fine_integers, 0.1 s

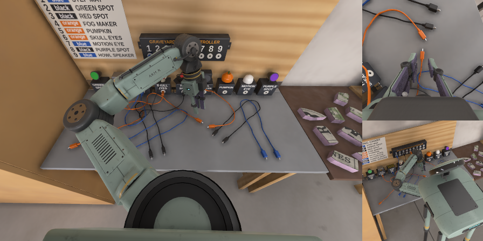R 637 -62 92, -14 -22 -96, -86 50 1, 26. Base. Head 1 53. Camera 231 2 538, 60 1 -80, 2 -100 0
63723,-6234,9166,14453,-25145,1783,2629,0,0,0,216,9261

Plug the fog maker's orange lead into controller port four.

63623,-6236,7266,13800,-25562,1755,2630,5,-1,0,216,9261
